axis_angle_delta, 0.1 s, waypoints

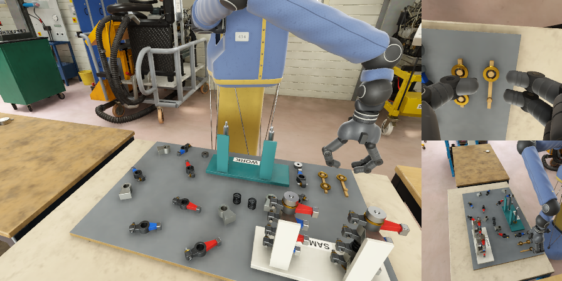R 758 240 65, 0 0 -100, 29 96 0, 36, tips 0 -30 158, 15 29 160, -15 28 160. Base. Camera 1341 -215 525, -86 0 -51, 1 100 -1

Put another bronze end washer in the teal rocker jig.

position: 0.0 -0.1 -1.8; gripper: 3.6; thumb: 0.0 0.0 0.0; index: 0.0 -0.1 0.0; middle: 0.0 -0.1 0.1
base: 0.0 0.0 0.0
